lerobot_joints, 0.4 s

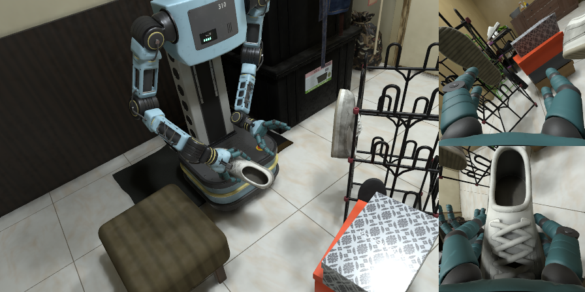R joints -15 20 -4 100 61 -71 82, 362 -155 444, 15 66 -74, 15 -75 -64, 69, tips 19 -45 131, 19 41 131, -19 51 131, -19 -50 131. L joints -18 2 -48 67 59 66 4, 347 52 452, 100 9 -3, 5 -81 -58, 108, tips 19 62 131, 19 -62 132, -19 -62 131, -19 62 131. Torso joints 440. Camera 1122 -607 1260, -70 36 -62, 56 81 -17
{"right_j1.pos": -14.8, "right_j2.pos": 20.3, "right_j3.pos": -4.3, "right_j4.pos": 99.5, "right_j5.pos": 60.6, "right_j6.pos": -71.0, "right_j7.pos": 81.7, "right_grip.pos": 62, "right_thumb_x.pos": 18.7, "right_thumb_y.pos": -44.9, "right_thumb_z.pos": 131.0, "right_index_x.pos": 18.6, "right_index_y.pos": 40.7, "right_index_z.pos": 131.2, "right_middle_x.pos": -18.6, "right_middle_y.pos": 51.0, "right_middle_z.pos": 131.0, "right_ring_x.pos": -18.6, "right_ring_y.pos": -50.3, "right_ring_z.pos": 131.5, "left_j1.pos": -17.6, "left_j2.pos": 2.4, "left_j3.pos": -48.4, "left_j4.pos": 66.7, "left_j5.pos": 59.3, "left_j6.pos": 65.9, "left_j7.pos": 3.6, "left_grip.pos": 96, "left_thumb_x.pos": 18.6, "left_thumb_y.pos": 62.2, "left_thumb_z.pos": 130.8, "left_index_x.pos": 18.6, "left_index_y.pos": -61.6, "left_index_z.pos": 131.5, "left_middle_x.pos": -18.6, "left_middle_y.pos": -62.0, "left_middle_z.pos": 131.3, "left_ring_x.pos": -18.6, "left_ring_y.pos": 62.0, "left_ring_z.pos": 131.4, "t1.pos": 439.8}

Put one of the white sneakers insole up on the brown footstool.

{"right_j1.pos": -32.0, "right_j2.pos": 22.0, "right_j3.pos": 7.2, "right_j4.pos": 103.8, "right_j5.pos": 59.0, "right_j6.pos": -52.1, "right_j7.pos": 67.5, "right_grip.pos": 49, "right_thumb_x.pos": 18.6, "right_thumb_y.pos": -18.5, "right_thumb_z.pos": 128.2, "right_index_x.pos": 18.6, "right_index_y.pos": -0.4, "right_index_z.pos": 120.2, "right_middle_x.pos": -18.6, "right_middle_y.pos": 6.6, "right_middle_z.pos": 125.0, "right_ring_x.pos": -18.6, "right_ring_y.pos": -6.9, "right_ring_z.pos": 125.3, "left_j1.pos": -19.2, "left_j2.pos": 0.0, "left_j3.pos": -41.0, "left_j4.pos": 74.7, "left_j5.pos": 70.1, "left_j6.pos": 61.0, "left_j7.pos": 7.6, "left_grip.pos": 96, "left_thumb_x.pos": 18.6, "left_thumb_y.pos": 62.9, "left_thumb_z.pos": 131.2, "left_index_x.pos": 18.6, "left_index_y.pos": -62.3, "left_index_z.pos": 131.5, "left_middle_x.pos": -18.6, "left_middle_y.pos": -61.9, "left_middle_z.pos": 131.6, "left_ring_x.pos": -18.6, "left_ring_y.pos": 61.9, "left_ring_z.pos": 131.4, "t1.pos": 439.9}
